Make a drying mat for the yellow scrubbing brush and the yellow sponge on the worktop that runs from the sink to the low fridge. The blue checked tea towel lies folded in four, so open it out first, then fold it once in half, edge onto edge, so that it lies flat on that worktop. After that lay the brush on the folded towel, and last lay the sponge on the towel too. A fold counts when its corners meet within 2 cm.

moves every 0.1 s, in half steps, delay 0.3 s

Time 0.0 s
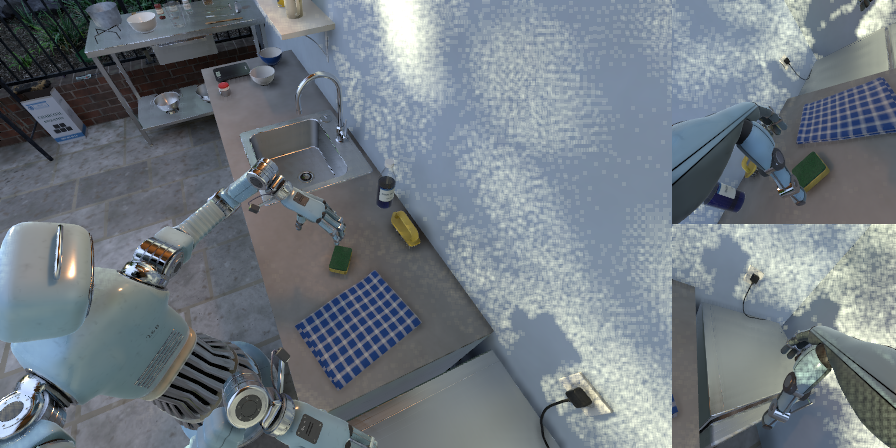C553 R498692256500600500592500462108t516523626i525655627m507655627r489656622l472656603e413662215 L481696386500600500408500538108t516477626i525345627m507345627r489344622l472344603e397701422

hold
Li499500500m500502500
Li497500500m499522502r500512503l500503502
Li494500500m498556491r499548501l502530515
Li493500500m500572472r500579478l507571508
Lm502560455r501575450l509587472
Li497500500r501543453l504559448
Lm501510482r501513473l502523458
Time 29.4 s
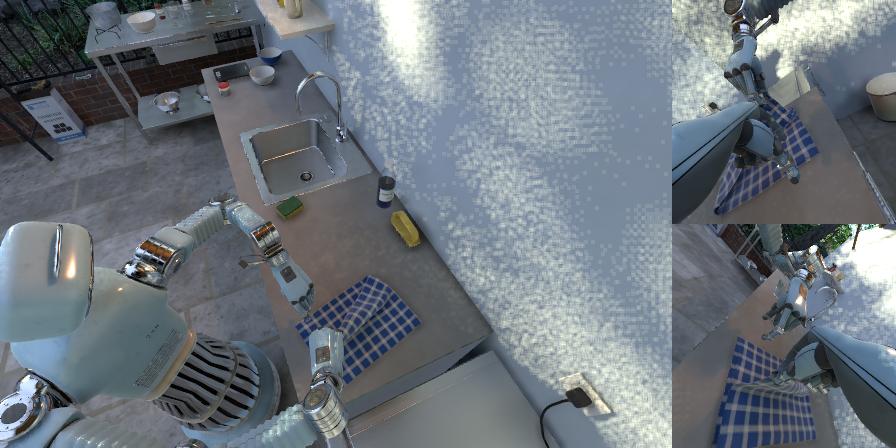C553 R491714304521598504483500599000t518579627i519592626m507568581r490564558l478562551e424680240 L467726336499600501440499580034t516452628i516372627m507431581r491437571l479440563e397705420

R524488472499518502500e497486489 L514526480498502499500
R511494486497510501500e498488492 L506512490
Re499494497
R500500500
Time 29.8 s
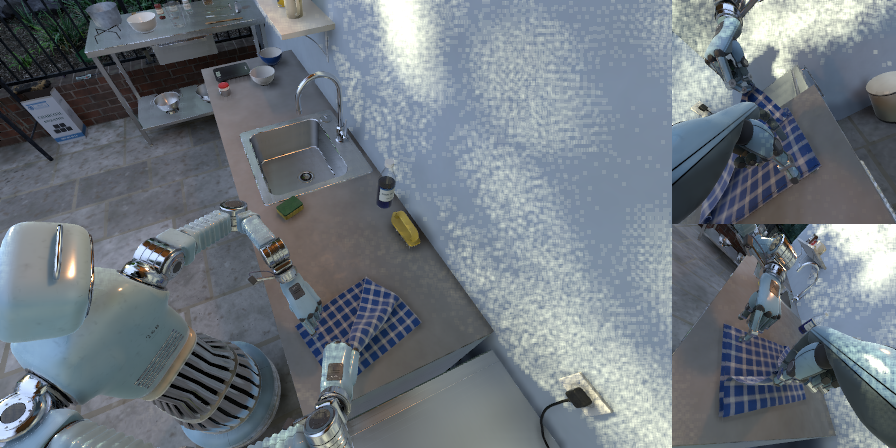C553 R499710295518598499503500600000t519579627i519592626m507568581r490564558l478562551e424677237 L472734328499600500442499581035t516452628i516371627m507431582r491437572l479439563e406709415

hold
hold
hold
hold
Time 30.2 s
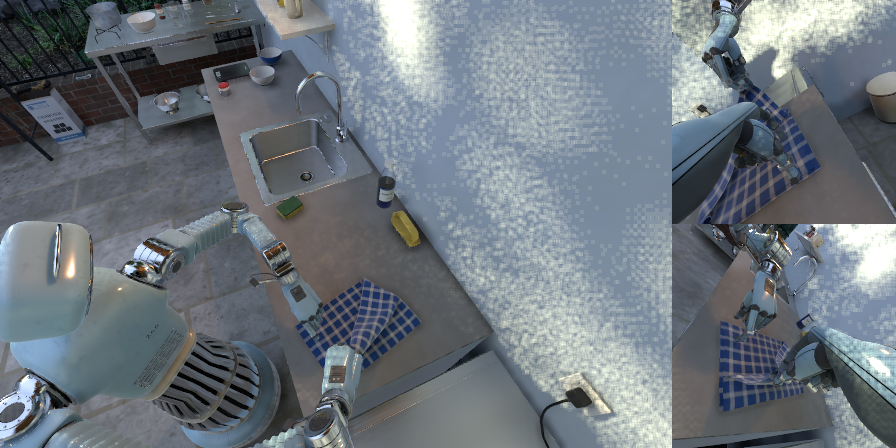C553 R500709294518598498506501600000t519579627i519592626m507568581r490564558l478562551e424675237 L473735328500600500442500582035t516452628i516371627m507431582r491437572l479439563e406710414

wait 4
L489508498494500494500
L480518498486500489500
L484520500487500490500e445536495
L492520502492500493500
L496516500497500498500
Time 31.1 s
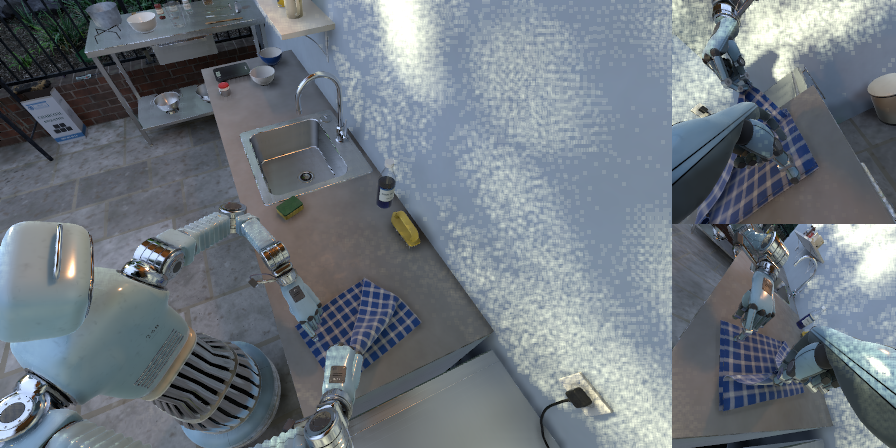C553 R500710294518598498506501600000t519579627i519592626m507568581r490564558l478562551e424675237 L471737327504600495443507582035t516452628i516371627m507431582r491437572l479439563e400713414

L498508499
L500504500
Lt500499500
hold
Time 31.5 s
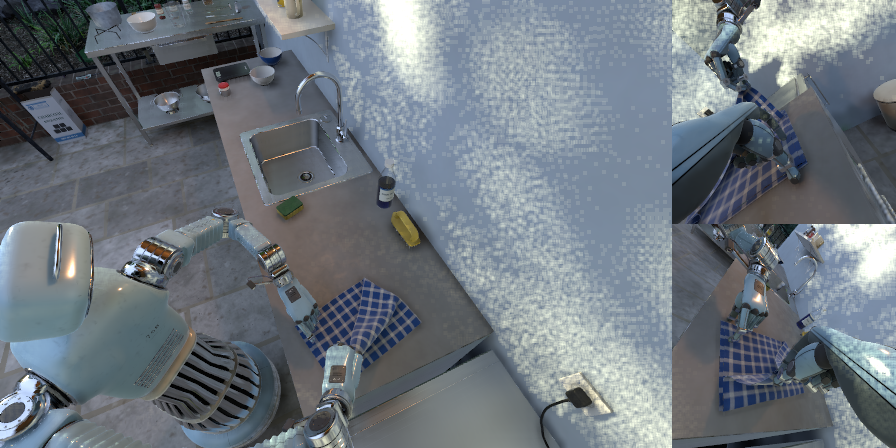C553 R500709294518598498506501600000t519579627i519592626m507568581r490564558l478562551e424675237 L470740327507599491443511581035t516452628i516371627m507431582r491437572l479439563e395717413

hold
L500498496504500505500
L501496494509500508500t499498500
L503496495510500506500
L502498497507500504500t499499500
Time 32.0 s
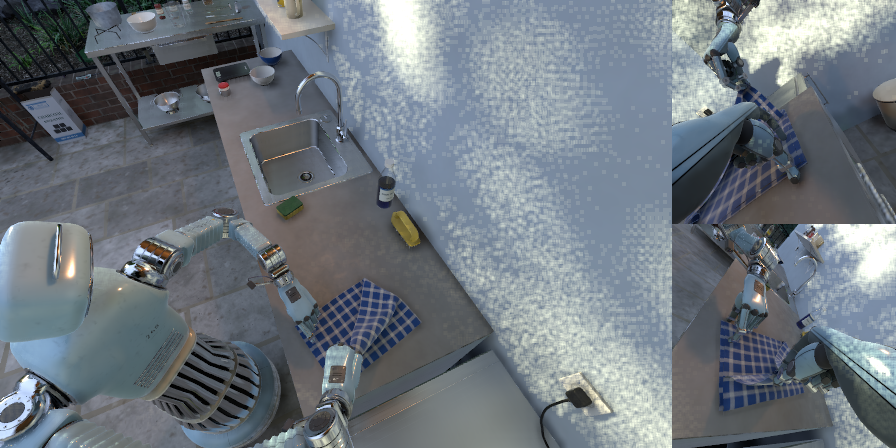C553 R500709294518598498506501600000t519579627i519592626m507568581r490564558l478562551e424675237 L470740327505600493443509581034t517452628i516371627m507431582r491437572l479439563e397716413

L501500498503500502500
hold
hold
hold
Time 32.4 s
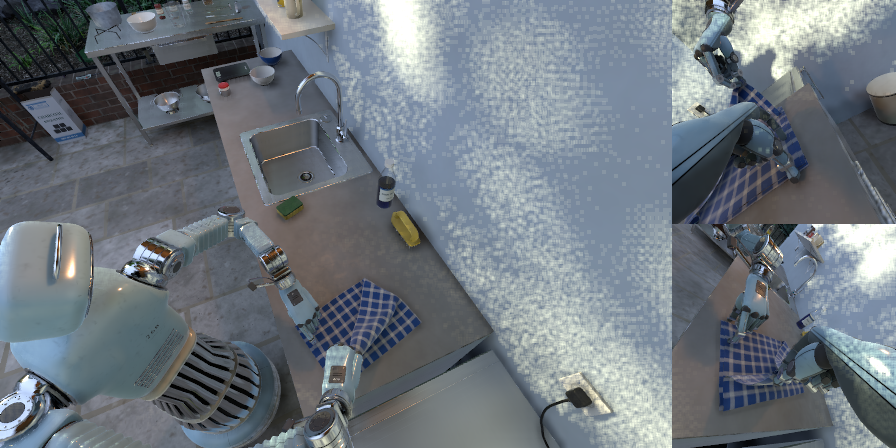C553 R500709294518598498506501600000t519579627i519592626m507568581r490564558l478562551e424675237 L470740326501600498442502582034t516451628i516371627m507431582r491437572l479439563e401714413

hold
hold
L498498499
hold
L498500499
L498500499
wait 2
L503500495
L506498490
L508498486
L509500485
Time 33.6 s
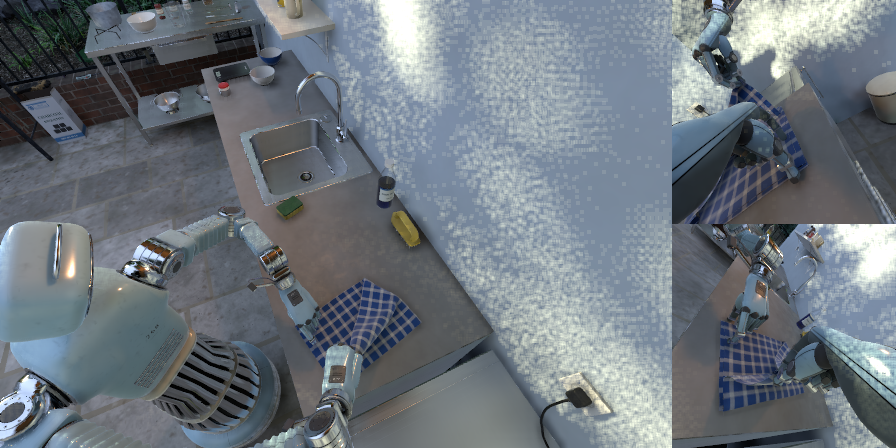C553 R500709294518598498506501600000t519579627i519592626m507568581r490564558l478562551e424675237 L470740326502600498442502582034t516451628i516371627m507431582r491437572l479439563e402714413

L512500484
L510500483
L506498490
hold
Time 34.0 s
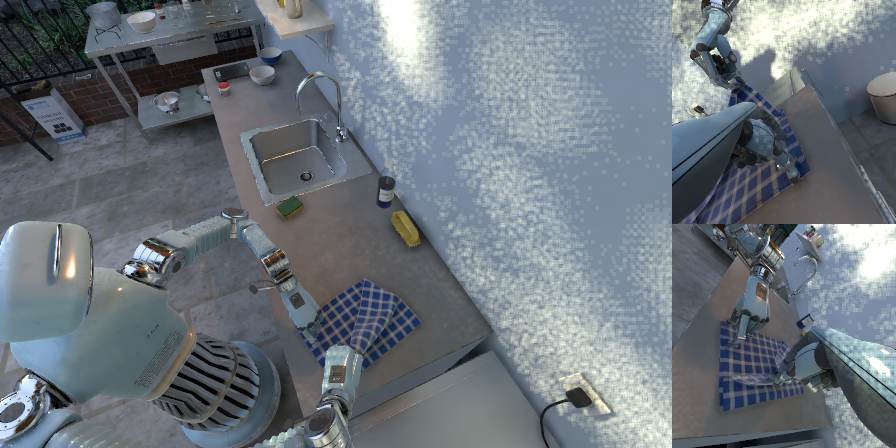C553 R500709294518598498506501600000t519579627i519592626m507568581r490564558l478562551e424675237 L472740324501600498442502582034t516451628i516371627m507431582r491437572l479439563e405715411

hold
hold
hold
Lt500496500i500505500
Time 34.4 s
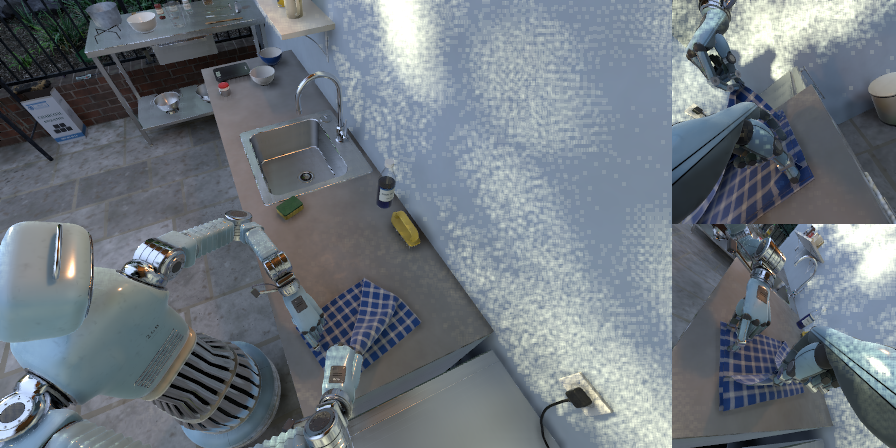C553 R500709294518598498506501600000t519579627i519592626m507568581r490564558l478562551e424675237 L473740321501600498442502582034t516451628i516371627m507431582r491437572l479439563e408716410

hold
Lt500496500i500505500
Lt500496500i500505500
Lt500496500i500505500
Lt499496500i500505500
